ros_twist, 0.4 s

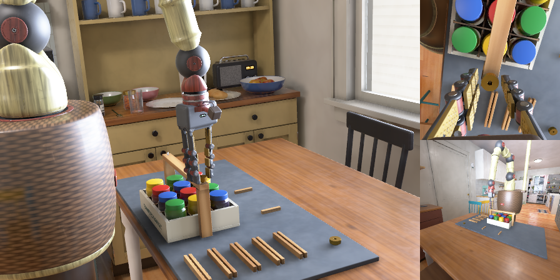R 414 -20 189, 0 0 -100, 91 42 0, 35. Camera 224 -1235 608, 17 95 -26, 98 -20 -7

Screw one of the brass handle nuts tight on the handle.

twist: {linear: {x: 0.000, y: 0.000, z: 0.000}, angular: {x: 0.02, y: 0.00, z: 1.77}}
gripper: {position: 0.013}
